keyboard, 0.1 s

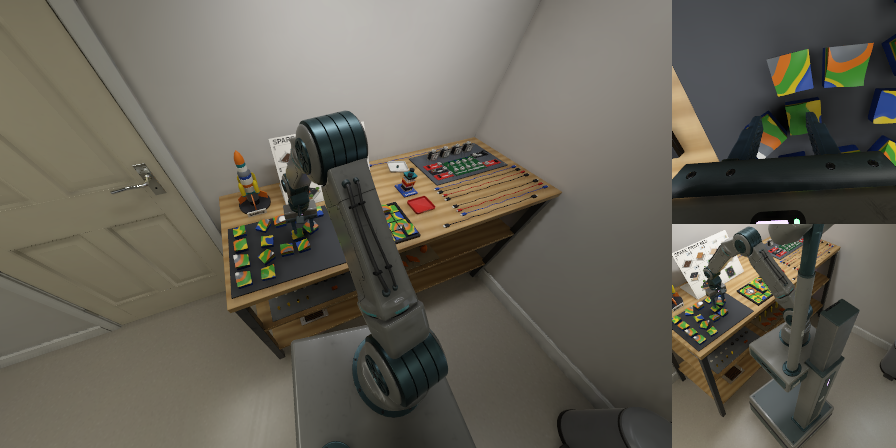R -124 659 549, 1 100 0, -97 0 -25, 51. Base. Camera 715, 0 75 66, 100 0 0

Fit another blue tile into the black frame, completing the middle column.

> a6 f3 s2 q2
